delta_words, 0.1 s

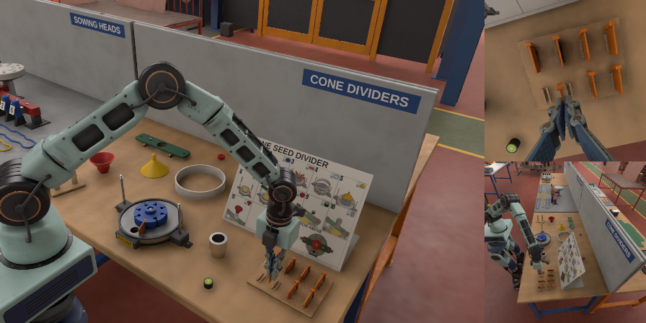R 121 795 753, 1 100 0, 85 -1 -53, 2. Base. Camera 1714, 3 52 86, 100 -5 0

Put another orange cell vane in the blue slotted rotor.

R left 41 up 23 away 7 tipnear 1 ccw 7 close 2 B500500500
